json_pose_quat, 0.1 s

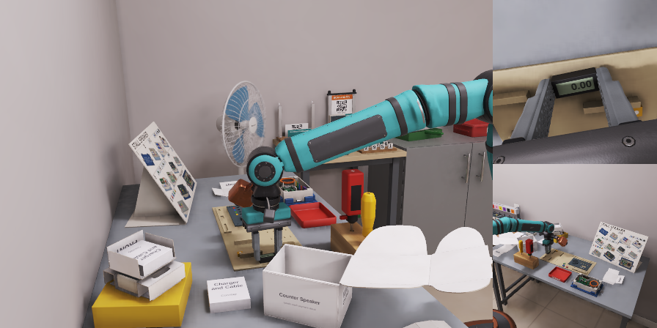R 716 -196 29, 0 0 -100, 100 1 0, 43. Camera 998 720 515, -24 -94 -26, -96 26 -4
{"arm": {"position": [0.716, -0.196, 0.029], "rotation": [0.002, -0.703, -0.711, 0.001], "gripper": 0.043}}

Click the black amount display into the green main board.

{"arm": {"position": [0.704, -0.218, 0.054], "rotation": [-0.001, -0.733, -0.680, -0.002], "gripper": 0.033}}
